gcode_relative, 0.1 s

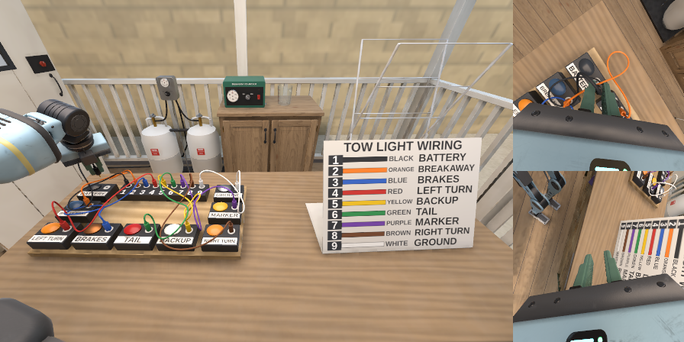R 421 -347 1112, 10 58 -81, 57 63 52, 21. L 537 670 992, 20 33 -92, 87 -50 1, 13. Base. Head 17 35. Camera 182 26 1363, 78 24 -58, 30 -96 0

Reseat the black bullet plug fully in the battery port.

T2 G91 G1 X0.4 Y-0.9 Z-1.5 A0.0 B0.0 C3.3 S6.5
